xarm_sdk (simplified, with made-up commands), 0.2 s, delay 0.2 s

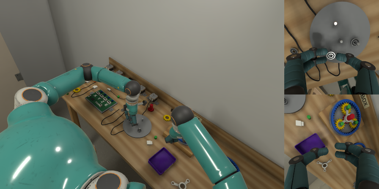R 463 -251 143, 33 -1 -94, 79 -55 28, 14, tips 0 -16 129, 12 15 130, -12 15 130. L 445 27 31, -2 -2 -100, -43 -90 2, 19, tips 0 18 129, 12 -17 130, -12 -19 130. Base. Camera 11 -365 782, 58 45 -68, 67 -73 9
right.set_servo_cartesian([463.5, -250.6, 143.3, 163.3, -10.0, 57.9])
right.set_gripper_position(95)
right.move_thumb(0.0, -16.1, 129.1)
right.move_index(11.5, 15.1, 130.4)
right.move_middle(-11.5, 15.1, 130.4)
left.set_servo_cartesian([444.9, 27.4, 30.8, 178.6, 0.3, -25.3])
left.set_gripper_position(128)
left.move_thumb(0.0, 18.1, 128.9)
left.move_index(11.5, -17.1, 129.9)
left.move_middle(-11.5, -18.7, 130.1)
base.move(0.0, 0.0, 0.0)

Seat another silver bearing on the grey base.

right.move_thumb(0.0, -16.3, 129.1)
right.move_index(11.5, 15.2, 130.3)
right.move_middle(-11.5, 14.7, 130.2)
left.set_servo_cartesian([445.0, 28.3, 35.1, 178.6, 0.3, -25.3])
left.set_gripper_position(140)
left.move_thumb(0.0, 19.7, 128.9)
left.move_index(11.5, -18.3, 130.9)
left.move_middle(-11.5, -19.2, 130.1)
